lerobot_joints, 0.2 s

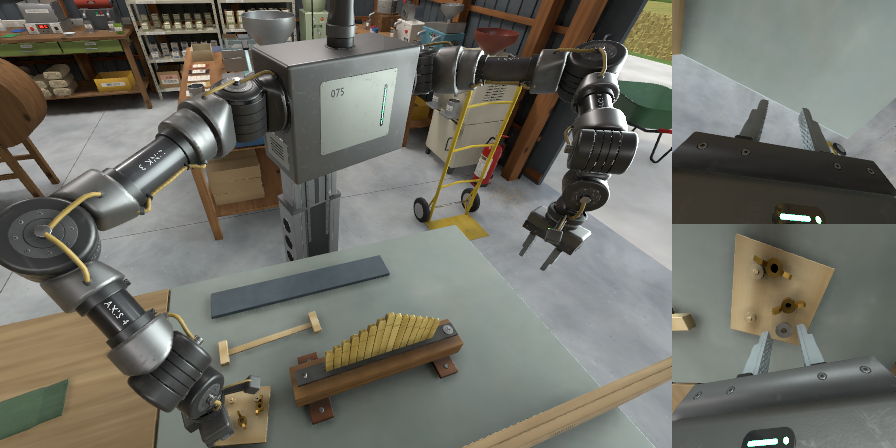R joints 80 66 -122 93 -49 -6 27, 403 -525 33, 0 0 -100, 100 -3 0, 36. L joints 102 28 -116 93 -69 10 64, 561 240 221, 0 -1 -100, -100 0 0, 44. Torso joints 855. Base. Camera 680 -451 769, -60 43 -67, 57 82 3
{"right_j1.pos": 79.8, "right_j2.pos": 66.1, "right_j3.pos": -121.7, "right_j4.pos": 92.9, "right_j5.pos": -49.2, "right_j6.pos": -5.9, "right_j7.pos": 27.3, "right_grip.pos": 33, "left_j1.pos": 102.4, "left_j2.pos": 27.7, "left_j3.pos": -116.0, "left_j4.pos": 92.6, "left_j5.pos": -68.9, "left_j6.pos": 10.0, "left_j7.pos": 64.0, "left_grip.pos": 40, "t1.pos": 854.8, "forward.pos": 0.0, "left.pos": 0.0, "turn_left.pos": 0.0}

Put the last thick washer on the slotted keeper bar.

{"right_j1.pos": 78.3, "right_j2.pos": 65.3, "right_j3.pos": -121.7, "right_j4.pos": 91.6, "right_j5.pos": -47.7, "right_j6.pos": -6.2, "right_j7.pos": 26.7, "right_grip.pos": 33, "left_j1.pos": 102.4, "left_j2.pos": 27.7, "left_j3.pos": -116.1, "left_j4.pos": 92.6, "left_j5.pos": -68.9, "left_j6.pos": 10.0, "left_j7.pos": 64.0, "left_grip.pos": 40, "t1.pos": 854.8, "forward.pos": 0.0, "left.pos": 0.0, "turn_left.pos": 0.0}
